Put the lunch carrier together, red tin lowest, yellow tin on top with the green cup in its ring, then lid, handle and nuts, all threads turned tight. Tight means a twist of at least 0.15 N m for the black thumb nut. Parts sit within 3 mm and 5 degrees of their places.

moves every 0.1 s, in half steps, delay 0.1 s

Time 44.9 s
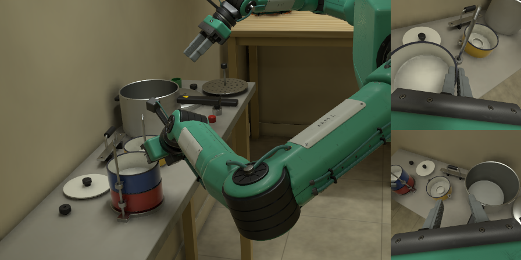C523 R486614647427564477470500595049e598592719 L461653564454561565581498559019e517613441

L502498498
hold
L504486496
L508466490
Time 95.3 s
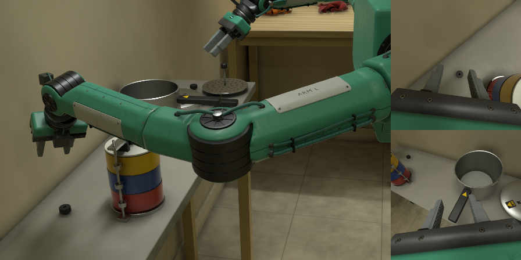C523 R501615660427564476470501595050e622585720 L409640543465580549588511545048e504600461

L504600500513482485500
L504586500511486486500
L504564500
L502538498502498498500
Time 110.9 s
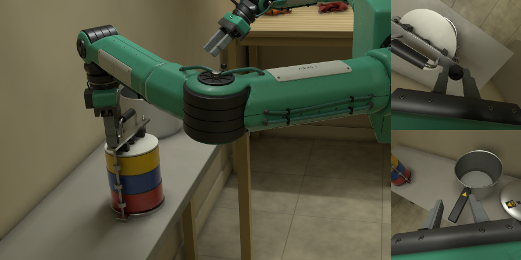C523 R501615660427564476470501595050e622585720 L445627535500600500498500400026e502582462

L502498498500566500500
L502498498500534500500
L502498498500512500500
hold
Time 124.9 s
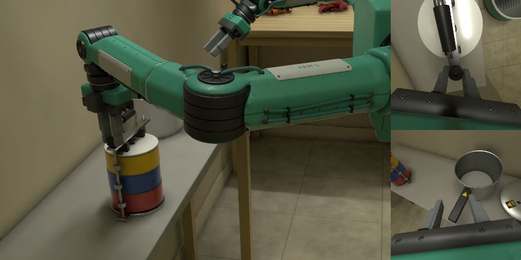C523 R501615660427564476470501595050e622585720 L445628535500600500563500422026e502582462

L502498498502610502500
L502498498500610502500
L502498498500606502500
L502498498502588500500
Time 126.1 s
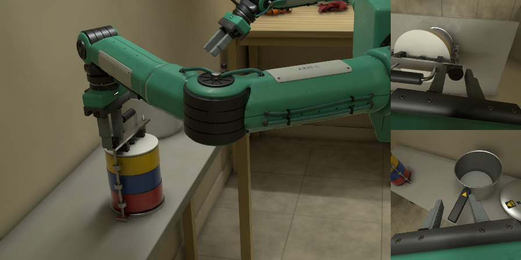C523 R501615661427564476470501595050e622585720 L445628535500600500460500408034e502582462

R493518576502502492500 L502478498
R490524596502502490500 L502454498502498500500
R490528608504504488500 L506434494504490498500
R489528610504504488500 L513428487508480496500e506468488
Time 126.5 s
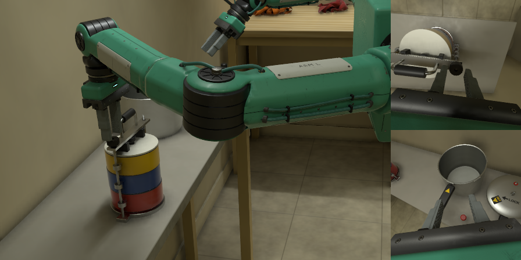C523 R498620681431569479472501596050e626584720 L445620535501600501463501407033e503579462

R490532608504504488500 L521448477516462491503
R490534604504504488500 L527476471523448487500
R490538604505504486500 L529494467525442485500
R490542602505502486500 L529498469525440487500
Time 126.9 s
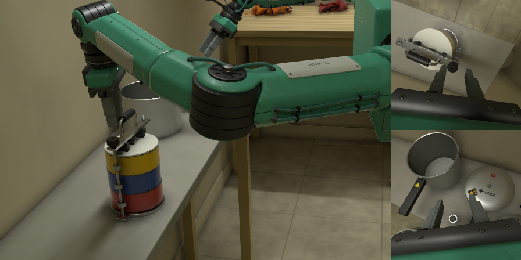C523 R496627701436575482474501597050e625584720 L449613531505599514490514401036e505577455

R490548602504502488500 L529500469525440487500
R492552600504504488500 L529498469525440485503
R492556598504504488500 L527496469527440485500
R492558596504504488500 L525498469527440485500
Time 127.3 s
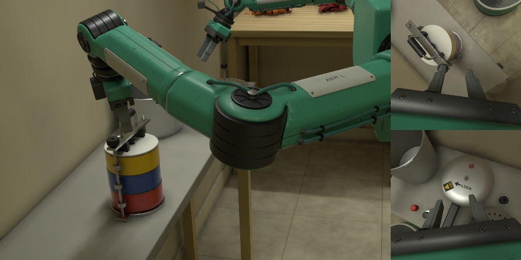C523 R494638723444581485476501597050e619587720 L455613525503594533535530411039e513582441

R492558594506504488500 L525498467525442485500e551514436
R490560594507504486500 L523498467525442485503
R490558590504504488500e432526495 L523498469525440487500
R491556584504504490500 L523498467525440487500
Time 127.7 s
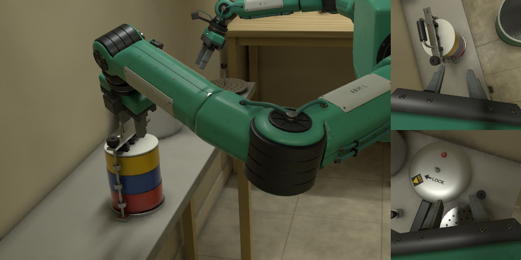C523 R491653745452587488478501598050e605593720 L460613518492586551574539446042e527587424

R493540568 L523496465527440485500
R496528546 L523498465527440485503
R499510522 L523498465525442485500
R500502506 L524498463525442487500
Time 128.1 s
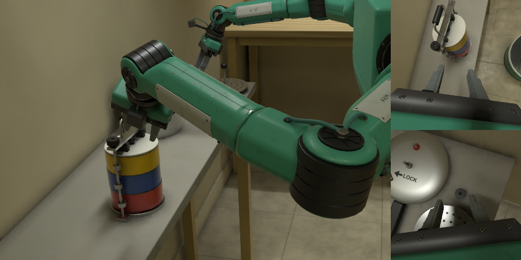C523 R490660756454588490479500598050e598597719 L464613511476577559593537490045e542588413

L522498463525440487500
L522498463525440485500
L522498463527442485500
L522498461527440485504
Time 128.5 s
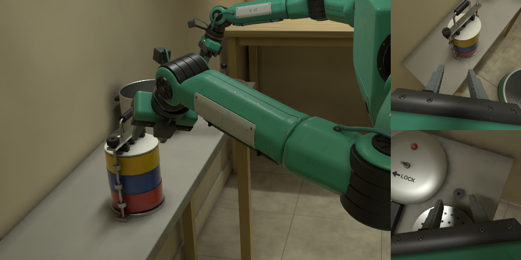C523 R490660756454588490479500598050e597597719 L468613504459570558591527531045e552588407

L522500459525440485500
L522500459525440485500
L524500457525442487500
L526500455523446487500
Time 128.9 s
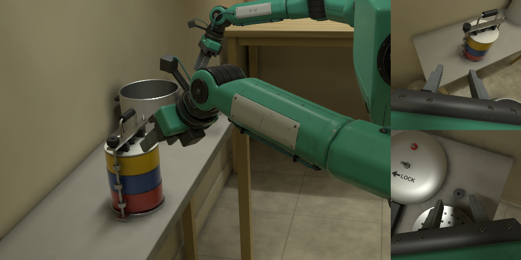C523 R490660756454588490479500598050e597597719 L472613496442565549571510570049e566587401

L530502455514464491500
L528502461506484496500
L517500477
L506500492
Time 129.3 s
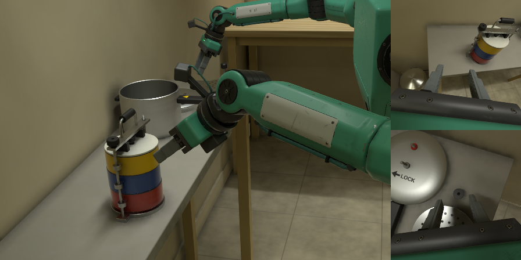C523 R490660756454588490479500598050e597597719 L478613487435564541554500584049e578585398

R502498498500500498500
hold
L502498498
hold
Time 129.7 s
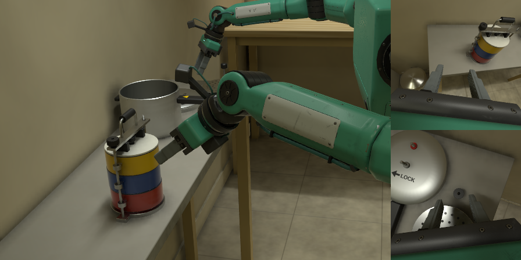C523 R490660756455589490479500598050e597597719 L478613487435564542554500584049e578585398

hold
R502496500
hold
hold
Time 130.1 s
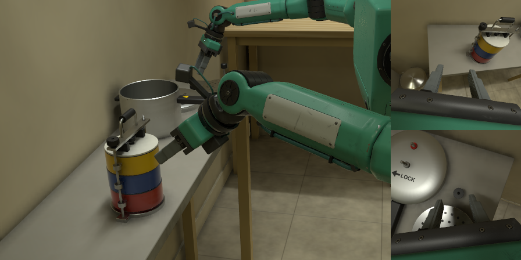C523 R490660756454588490479500598050e597597719 L478613487435564542554500584049e578585398

hold
R494512500
R486530501
R482546501
R482550501
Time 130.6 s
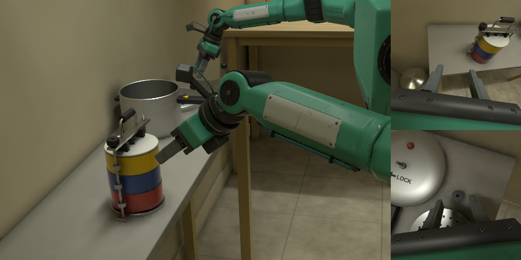C523 R488664756454588490479500598050e594598718 L478613487435564542554500584049e578585398

R486542499
R492532498
R498516498
hold
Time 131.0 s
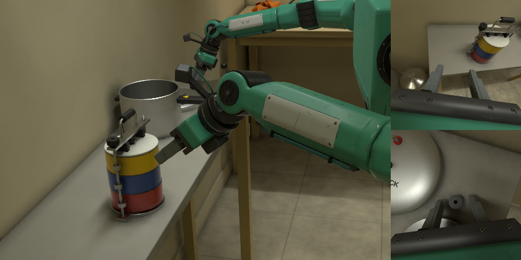C523 R485673757455588490479500598050e589603716 L478613487435564542554500584049e578585398

hold
R502498498500500502472
hold
hold
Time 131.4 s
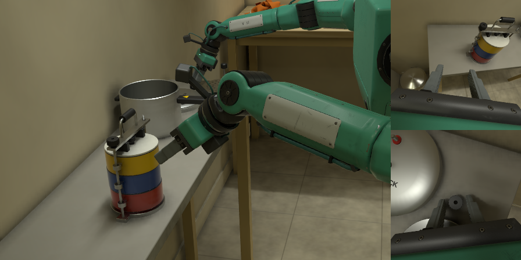C523 R485673757454588490479500598026e589603716 L478613487435564542554500584049e578585398

hold
hold
R502496500500500500494
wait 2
R500498498
R500494498
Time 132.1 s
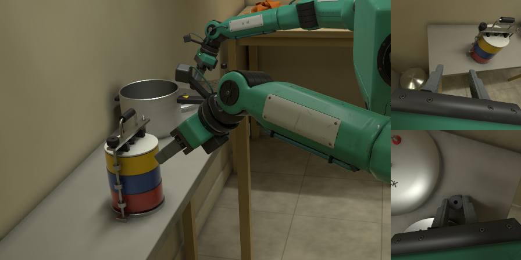C523 R485673757454588490479500598026e589603716 L478613487435564542554500584049e578585398

R500476496
R500452494
R491428482500498500500
R479412467500496500500
